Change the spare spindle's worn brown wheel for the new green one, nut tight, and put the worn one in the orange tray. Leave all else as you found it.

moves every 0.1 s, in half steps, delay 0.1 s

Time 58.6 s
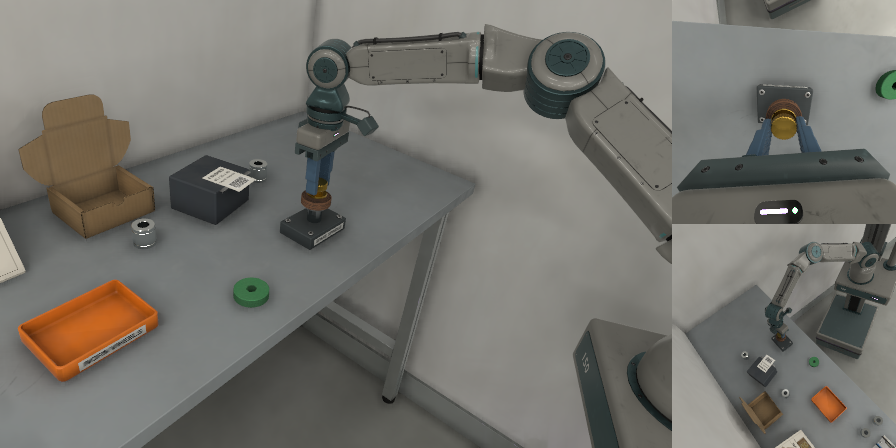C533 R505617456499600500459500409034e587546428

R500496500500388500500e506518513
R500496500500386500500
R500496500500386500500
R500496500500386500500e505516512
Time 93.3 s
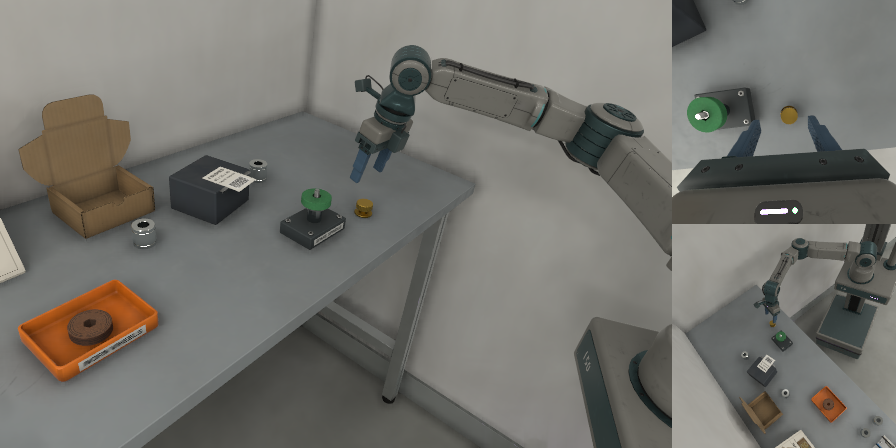C533 R530620477484598513565501576068e625574450

R507544502494500492500
R502520499497500497500
hold
hold
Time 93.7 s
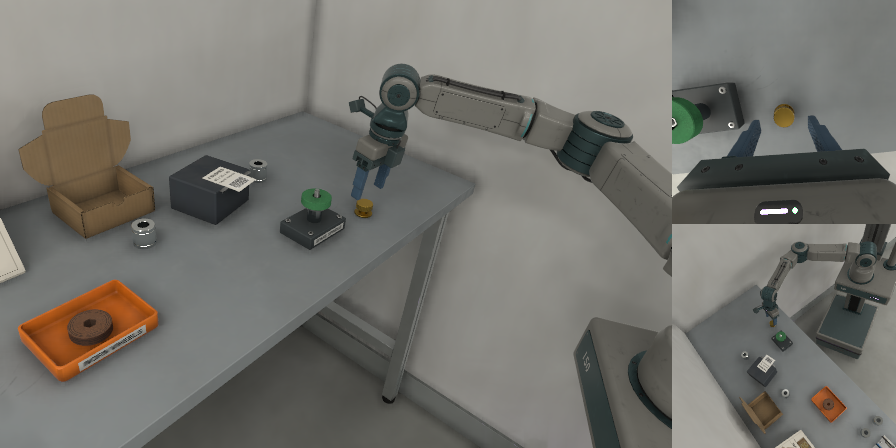C533 R532628478489599508566501575068e622578450

R500506500497500497484
R497516500494500492500
R497532500489500486500
R497542500486500483500e452522492
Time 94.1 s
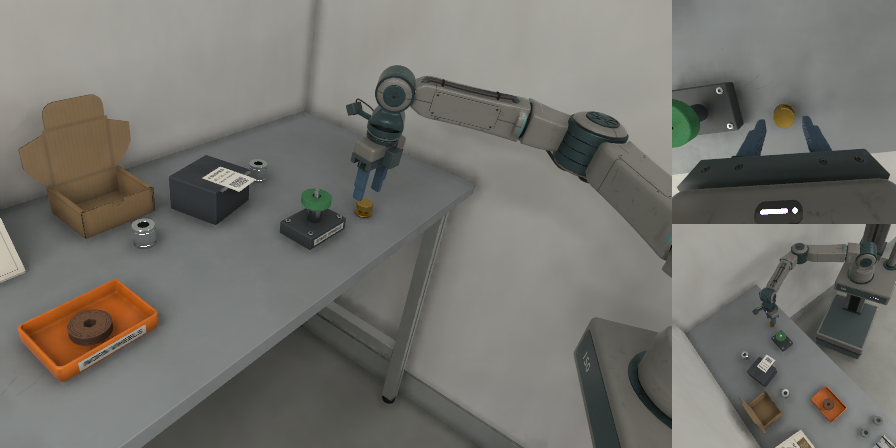C533 R531630478493600505566501575052e620578450

R498544501490500488500e466526494
R497536500e480522498
R500520500
R500508500
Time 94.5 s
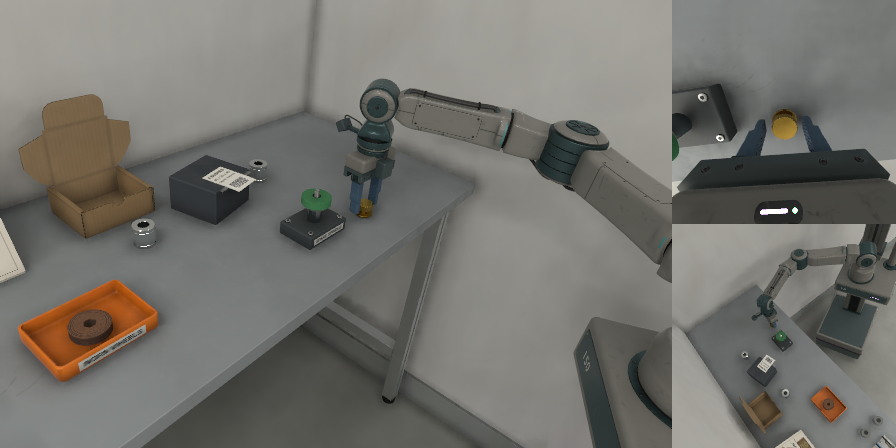C533 R531638478500600499566500575052e614583449

hold
R500500500500500500460
R500498500500500500460
R500498500500500500460
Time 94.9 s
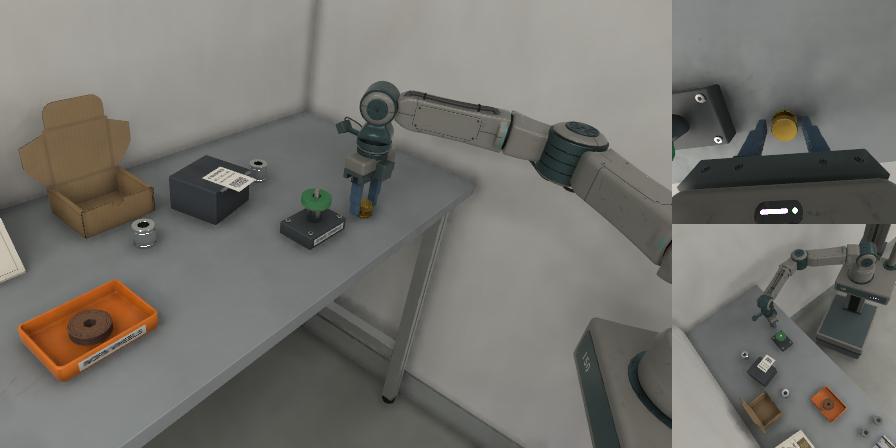C533 R531639478500600500566500575036e614583449

R500500500502500499490
R500498500502500499490
R500500500500500500490
hold
